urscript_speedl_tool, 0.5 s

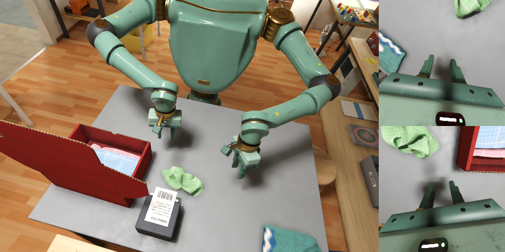R -49 650 462, -1 100 -3, -100 -1 0, 36. L 214 664 332, -3 98 -21, -23 20 95, 39. Base. Camera 784, 5 79 62, 100 -6 0

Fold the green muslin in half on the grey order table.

speedl(in_tool([0.038, -0.008, 0.025, -0.02, -0.01, 0.68]), a=5) # right
rq_move(179) # right
speedl(in_tool([0.000, 0.000, 0.000, 0.00, 0.00, 0.00]), a=5) # left
rq_move(165) # left
set_base([0.000, 0.000, 0.000])
